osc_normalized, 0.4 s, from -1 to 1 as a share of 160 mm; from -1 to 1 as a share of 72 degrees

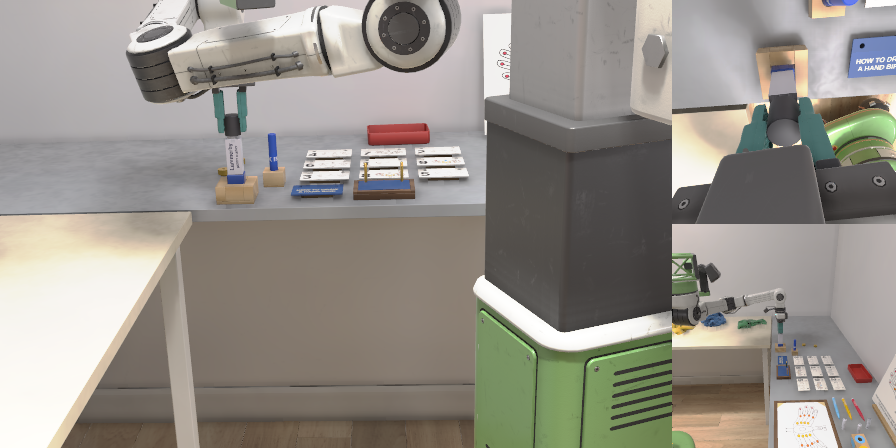R 854 127 142, 0 0 -100, -27 -96 0, 29. Base. Camera -765 493 509, 89 -31 -33, -34 -94 -4

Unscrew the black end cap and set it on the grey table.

[-0.001, -0.002, 0.002, 0.000, 0.005, 0.627, 1.00, 0.000, 0.000, 0.000]
